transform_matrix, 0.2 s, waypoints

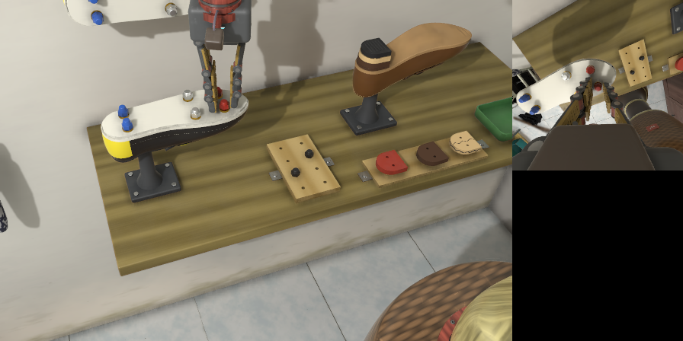R 621 98 194, 1 0 -100, -47 -88 0, 22. Camera -60 391 787, 61 -32 -72, -45 -89 1
matrix: 0.883 -0.469 0.007 0.621 -0.469 -0.883 0.002 0.098 0.005 -0.005 -1.000 0.194; gripper: 0.022

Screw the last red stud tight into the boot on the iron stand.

matrix: 0.887 -0.461 0.006 0.620 -0.461 -0.887 0.001 0.098 0.005 -0.003 -1.000 0.195; gripper: 0.029
